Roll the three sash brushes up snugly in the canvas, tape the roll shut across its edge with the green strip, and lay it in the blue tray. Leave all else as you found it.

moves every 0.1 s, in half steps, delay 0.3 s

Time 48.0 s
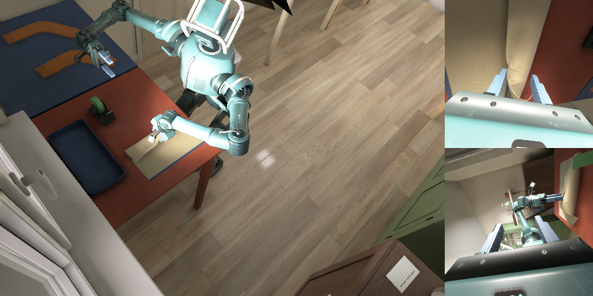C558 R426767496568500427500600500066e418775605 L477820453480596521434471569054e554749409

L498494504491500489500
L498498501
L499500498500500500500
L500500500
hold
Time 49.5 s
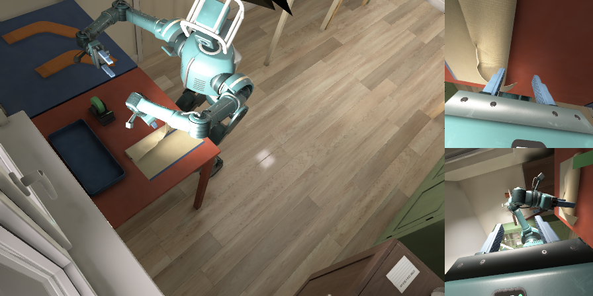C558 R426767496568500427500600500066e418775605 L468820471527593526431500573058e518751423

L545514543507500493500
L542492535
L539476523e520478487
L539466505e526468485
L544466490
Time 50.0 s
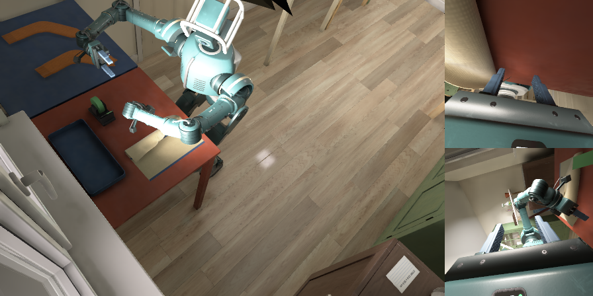C558 R426767496568500427500600500066e418775605 L476829484547577544431500573058e512764424

L552478478
L560490468
L564500463
L562502460e564490470
L547488455495500503500
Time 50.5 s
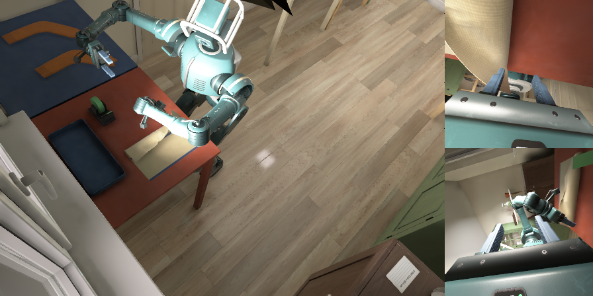C558 R426767496568500427500600500066e418776605 L488822485546577544431500573058e521758419

L525472450489500509500
L490462452483500518500
L460462454478500524500
L438478457469500530500
L427498457465500535500e488460518
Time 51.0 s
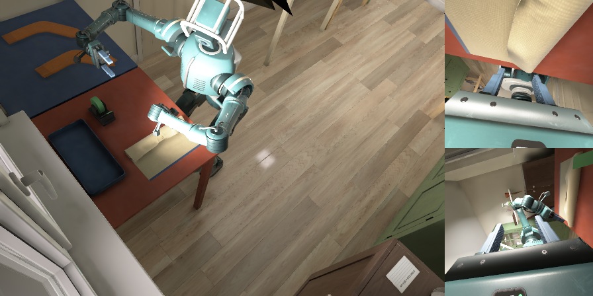C558 R426767496568500427500600500066e418775605 L501819473543580541431500572058e538754412

L424508457466500536500
L427510457466500536500
L437510465470500531500
L452506474476500523500
L474502486489500512500
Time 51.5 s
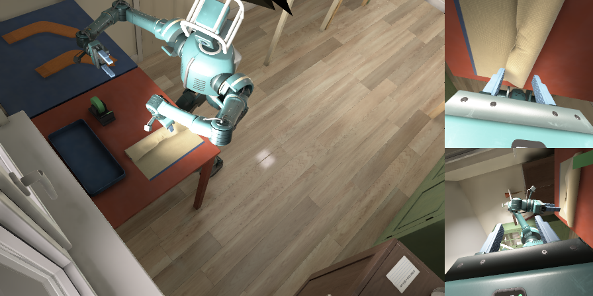C558 R426767496568500427500600500066e418775605 L485815461517597517431500572058e539744414

L491500494496500505500
hold
hold
L501528502e493506500
L500556500e484518498
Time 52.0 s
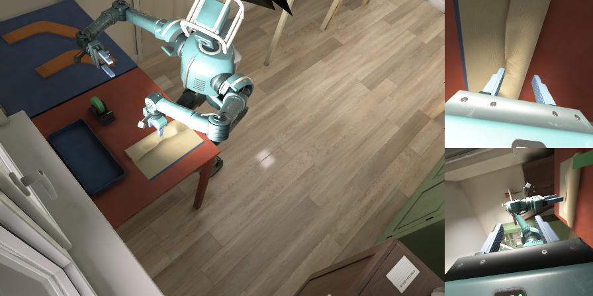C558 R426767496568500427500600500066e418775605 L474816455500600500431500573058e536742416

L500564500
L500556500
L501544502
L500532500
L500518500
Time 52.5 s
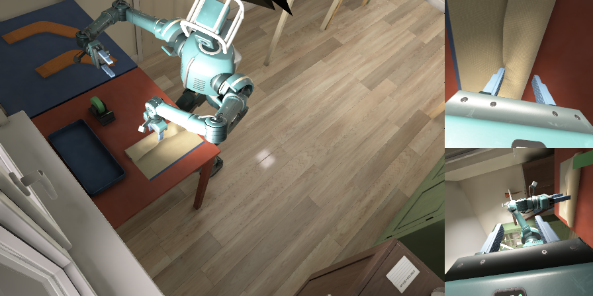C558 R426767496568500427500600500066e418775605 L475825455500600500431500573058e534745416

hold
hold
L500500500500500500460
L500500500500500500460
L500500500500500500460
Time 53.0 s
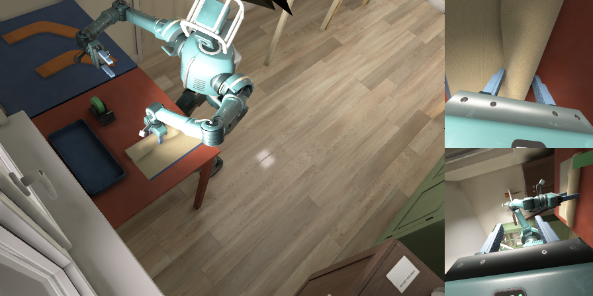C558 R426767496568500427500600500066e418775605 L475833455500600500431500573058e532749415

L500500500500500500490
L500500500500500500490
L500500500500500500490
L500500500500500500490
L500500500500500500490
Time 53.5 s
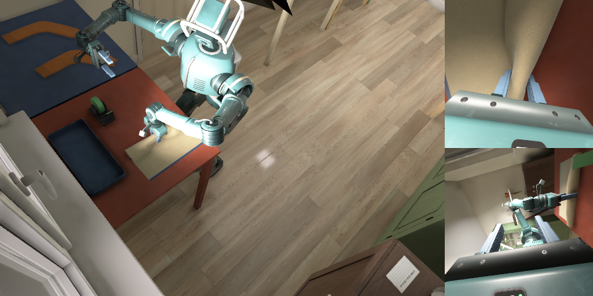C558 R426767496568500427500600500066e418775605 L475833455500600500431500573037e532749415

L500500500500500500490
L500500500500500500492
L500500500500500500492
L500500500500500500493
hold
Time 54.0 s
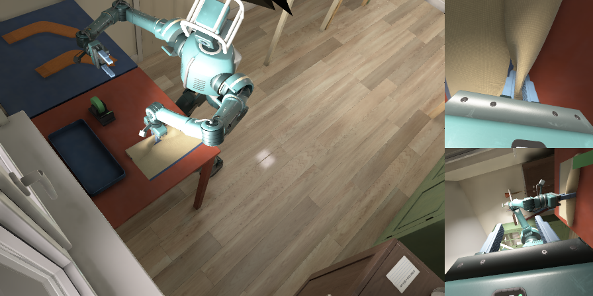C558 R426767496568500427500600500066e418775605 L475833455500600500431500573014e532749415

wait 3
L500468500
L500436500
L499414503506500506500e534462501
L497408507512500511500
L495416510519500518500
L492432513528500525500
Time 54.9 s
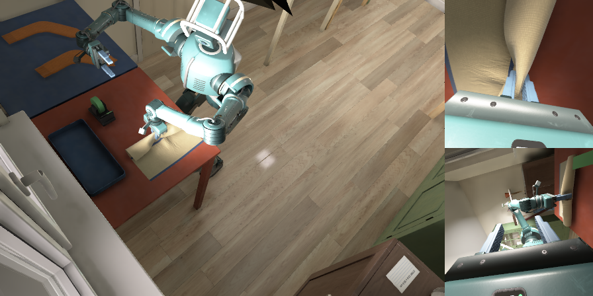C558 R426767496568500427500600500066e418775605 L475826455500600500431500573014e534746416

L490442514533500529500
L489444517534500533500
L489446519535500535500e565530482
L489448517536500534500e561534484
L489450517536500534500e556538487
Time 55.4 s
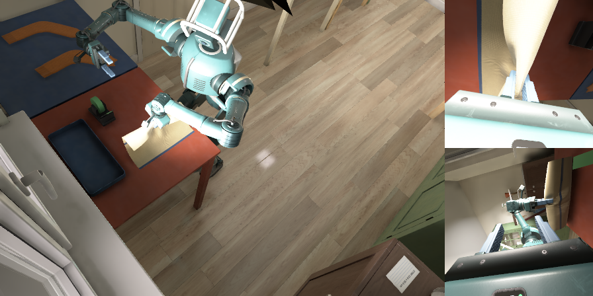C558 R426767496568500427500600500066e418775605 L473805458481596520434472570014e549745412

L491450515536500534500
L491450515536500534500
L491450515536500534500
L493450514535500535500
R503500498 L494448513535500535500
